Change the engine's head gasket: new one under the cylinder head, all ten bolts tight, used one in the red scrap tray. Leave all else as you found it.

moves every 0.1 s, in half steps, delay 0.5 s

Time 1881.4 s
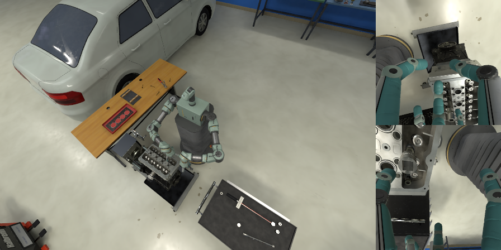C559 R426880388514599506575485564142t500417646i571541647m429541646e378836442 L456877353490599486475484405044t500530646i526485646m474485647e532816361

R528508553t500507503
R530506535t500501501
R518502518t500499500
Rt500498499
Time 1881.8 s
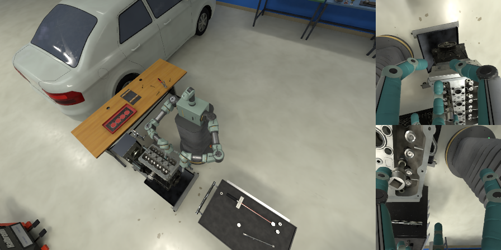C559 R422881396514599505575486565142t500412644i571541647m429541646e373838446 L456877353490599486475484405044t500530646i526485646m474485647e532816361

hold
hold
hold
hold
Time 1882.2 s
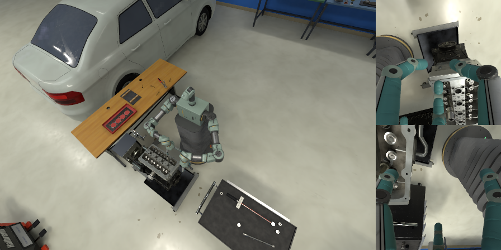C559 R426882404514599505575486565142t500419647i571541647m429541646e369839450 L456877354490598486475484405044t500530646i526485646m474485647e532816361

R498498504 L498496504
R496498504
hold
L498496504
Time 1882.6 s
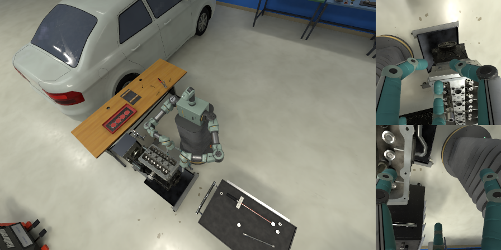C559 R426882404514599506575485565142t500418647i571541647m429541646e369839450 L456877353490599486475484405044t500530646i526485646m474485647e532816361

hold
hold
hold
R501494476
R505490449
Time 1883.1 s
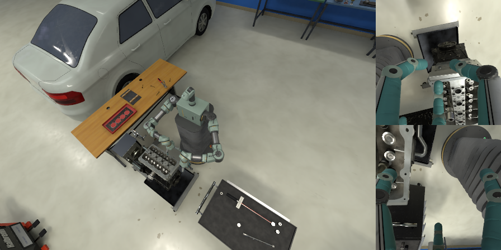C559 R425882404514599506575485565142t500418646i571541647m429541646e369839450 L455877354490598486475484405044t500530646i526485646m474485647e532816361

R513488434e546498457
R519488436e550500457
R513488434
R497490434t500488496
R481496476t500486495
R479500528t500495498
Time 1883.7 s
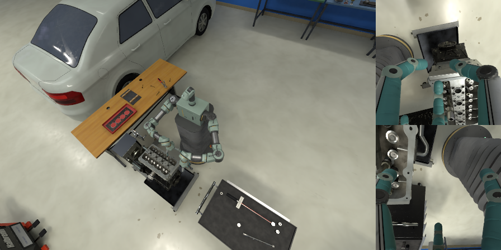C559 R426882401514599506575485564142t500418646i571541647m429541646e371838448 L455876354490598486475484405044t500530646i526485646m474485647e532816361

R475504565t500501500
R477504573
R492506573t500505502
R509508567t500509504
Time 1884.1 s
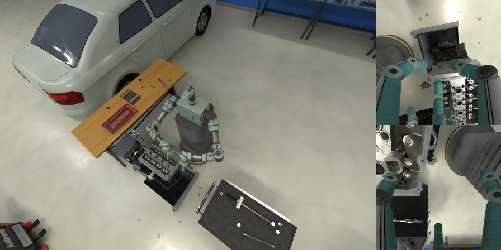C559 R428880390514599506575485564142t500421648i571541647m429541646e379837441 L456876354490598486475484405044t500530646i526485646m474485647e532816361

R519502524t500508503
R517496472t500502501
R520492440t500499500e546502457
R521490435
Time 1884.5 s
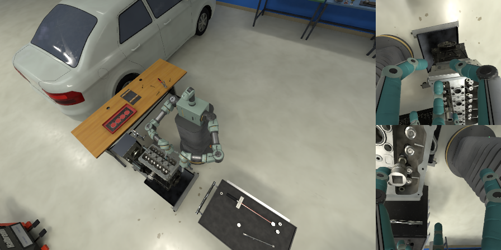C559 R423881395514599505575486565142t500411643i571541647m429541646e373838446 L455877354490599486475484405044t500530646i526485646m474485647e532815361

R511488434t500493498
R495490436t500487495
R481496476t500487495
R479500528t500496498
